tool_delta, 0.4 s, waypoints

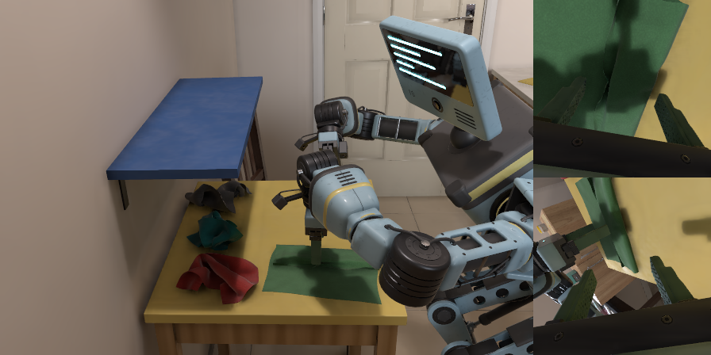R 135 596 1179, -7 60 -80, 19 79 58, 66. L 87 665 1002, 1 99 11, 16 -11 98, 84. Base. Camera 715, -2 44 90, 100 5 0

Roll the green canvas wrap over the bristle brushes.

R500504491504498483500 L502508510513500500500 B500500500
